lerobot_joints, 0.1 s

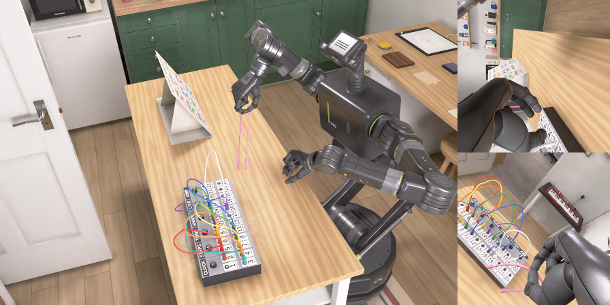R joints 148 17 -96 81 101 -90 63, 505 -18 384, -1 -1 -100, 100 -2 -1, 0, tips 18 40 107, 19 52 108, 6 45 62, -10 43 56, -22 42 51. L joints 118 64 -93 119 128 -51 -87, 445 138 186, 56 -33 -76, 50 86 -1, 24, tips 15 -27 124, 24 -66 125, 6 -67 125, -10 -40 66, -22 -39 59. Torso joints 179. Base. Camera 1110 1047 1213, -34 -70 -63, -87 49 -6
{"right_j1.pos": 147.6, "right_j2.pos": 17.5, "right_j3.pos": -96.1, "right_j4.pos": 80.8, "right_j5.pos": 100.7, "right_j6.pos": -89.6, "right_j7.pos": 63.4, "right_grip.pos": 0, "right_thumb_x.pos": 18.3, "right_thumb_y.pos": 39.7, "right_thumb_z.pos": 106.7, "right_index_x.pos": 19.1, "right_index_y.pos": 51.6, "right_index_z.pos": 108.1, "right_middle_x.pos": 6.4, "right_middle_y.pos": 45.1, "right_middle_z.pos": 62.5, "right_ring_x.pos": -10.1, "right_ring_y.pos": 43.3, "right_ring_z.pos": 55.9, "right_little_x.pos": -22.1, "right_little_y.pos": 42.0, "right_little_z.pos": 50.9, "left_j1.pos": 118.2, "left_j2.pos": 64.4, "left_j3.pos": -93.5, "left_j4.pos": 119.0, "left_j5.pos": 128.4, "left_j6.pos": -50.7, "left_j7.pos": -86.5, "left_grip.pos": 26, "left_thumb_x.pos": 15.0, "left_thumb_y.pos": -27.0, "left_thumb_z.pos": 124.2, "left_index_x.pos": 23.7, "left_index_y.pos": -66.4, "left_index_z.pos": 125.4, "left_middle_x.pos": 6.4, "left_middle_y.pos": -66.6, "left_middle_z.pos": 125.0, "left_ring_x.pos": -10.3, "left_ring_y.pos": -40.0, "left_ring_z.pos": 66.0, "left_little_x.pos": -21.6, "left_little_y.pos": -39.2, "left_little_z.pos": 59.4, "t1.pos": 178.7, "forward.pos": 0.0, "left.pos": 0.0, "turn_left.pos": 0.0}

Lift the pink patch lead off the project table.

{"right_j1.pos": 147.4, "right_j2.pos": 17.7, "right_j3.pos": -96.1, "right_j4.pos": 80.8, "right_j5.pos": 100.6, "right_j6.pos": -89.4, "right_j7.pos": 63.3, "right_grip.pos": 0, "right_thumb_x.pos": 20.6, "right_thumb_y.pos": 60.8, "right_thumb_z.pos": 91.1, "right_index_x.pos": 24.2, "right_index_y.pos": 31.9, "right_index_z.pos": 92.1, "right_middle_x.pos": 6.4, "right_middle_y.pos": 45.1, "right_middle_z.pos": 62.4, "right_ring_x.pos": -10.2, "right_ring_y.pos": 43.5, "right_ring_z.pos": 55.6, "right_little_x.pos": -21.4, "right_little_y.pos": 41.4, "right_little_z.pos": 50.6, "left_j1.pos": 118.2, "left_j2.pos": 64.1, "left_j3.pos": -93.6, "left_j4.pos": 118.8, "left_j5.pos": 128.3, "left_j6.pos": -50.7, "left_j7.pos": -86.4, "left_grip.pos": 25, "left_thumb_x.pos": 15.0, "left_thumb_y.pos": -26.6, "left_thumb_z.pos": 124.1, "left_index_x.pos": 23.6, "left_index_y.pos": -66.9, "left_index_z.pos": 125.5, "left_middle_x.pos": 6.5, "left_middle_y.pos": -66.8, "left_middle_z.pos": 125.0, "left_ring_x.pos": -10.3, "left_ring_y.pos": -39.9, "left_ring_z.pos": 66.0, "left_little_x.pos": -20.7, "left_little_y.pos": -39.3, "left_little_z.pos": 59.9, "t1.pos": 178.6, "forward.pos": -0.6, "left.pos": 0.2, "turn_left.pos": 0.1}
